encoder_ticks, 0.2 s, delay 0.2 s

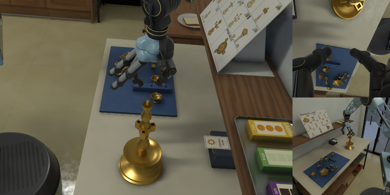R joints 16 38 -32 90 24 62 136, 627 -432 299, 0 5 -100, -98 20 1, 41, tips 0 -34 176, 30 118 163, 0 30 178, -30 123 159. Torso joints 564. Camera 301 -1159 906, 31 70 -65, 94 -34 8
2234,2475,1682,3070,2322,2749,3596,41,0,-34,176,30,118,163,0,30,178,-30,123,159,564

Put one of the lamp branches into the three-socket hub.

2229,2460,1806,3116,2294,2690,3285,41,0,-34,176,30,124,157,0,31,178,-30,126,156,564
